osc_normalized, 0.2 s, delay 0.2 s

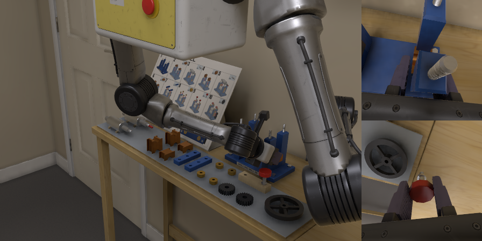R 273 -261 138, 0 1 -100, 50 -87 0, 34. L 383 -28 65, 84 -1 -54, -2 -100 0, 37. Base. Camera -568 -680 668, 61 68 -40, 75 -67 1

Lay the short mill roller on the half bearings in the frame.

[0.000, 0.000, 0.000, 0.000, 0.000, 0.000, 1.00, -0.133, 0.002, 0.077, 0.000, 0.000, 0.000, 0.22, 0.000, 0.000, 0.000]
